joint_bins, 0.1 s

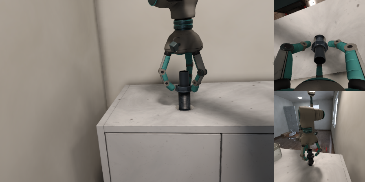R joints -37 43 7 50 0 80 -7, 629 369 986, 0 0 -100, 72 69 0, 66, tips 0 -43 179, 37 22 179, -37 21 179. Camera -175 385 1220, 94 17 -30, 16 -98 -7

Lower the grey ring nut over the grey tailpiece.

128 129 126 125 128 132 128 91 128 128 128 128 128 128 128 128 128
